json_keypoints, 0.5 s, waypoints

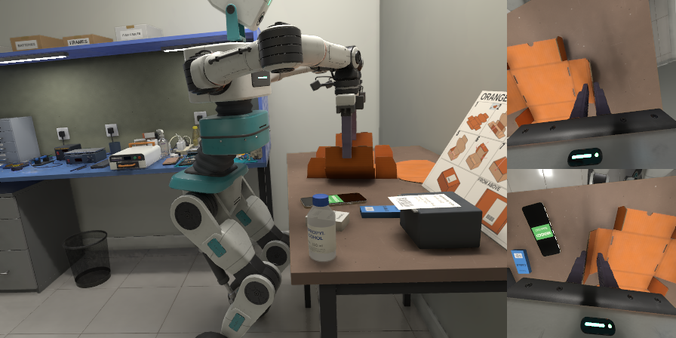R 424 -125 95, 0 -1 -100, 0 100 -1, 27. L 424 187 91, 0 -1 -100, 0 100 -1, 14. Base. Camera 492 -1135 303, -32 92 -23, 95 31 -8
{"right": {"points": [424.3, -124.5, 214.7, 424.1, -148.6, 94.8, 423.9, -101.8, 94.6]}, "left": {"points": [423.4, 188.2, 210.6, 423.5, 204.3, 90.5, 423.6, 170.5, 90.7]}, "base": [0.0, 0.0, 0.000]}

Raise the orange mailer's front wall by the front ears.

{"right": {"points": [422.1, -133.4, 244.9, 422.7, -163.3, 124.9, 422.6, -103.6, 124.9]}, "left": {"points": [422.0, 196.2, 243.8, 422.4, 225.7, 123.7, 422.6, 166.0, 123.9]}}
